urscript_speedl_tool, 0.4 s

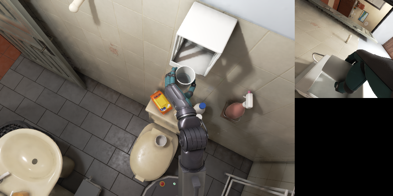R 131 720 291, 44 18 88, -89 1 45, 54, tips 15 11 122, 21 81 123, 4 80 123, -12 81 119, -28 89 104. Camera 1913, 0 96 28, 100 0 0

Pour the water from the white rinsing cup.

speedl(in_tool([0.010, -0.001, 0.000, 0.00, 0.00, 0.00]), a=5)
rq_move(148)
set_thumb([0.000, 0.000, 0.000])
set_index([0.000, 0.000, 0.000])
set_middle([0.000, 0.000, 0.000])
set_ring([0.000, 0.000, 0.000])
set_little([0.000, 0.012, -0.005])
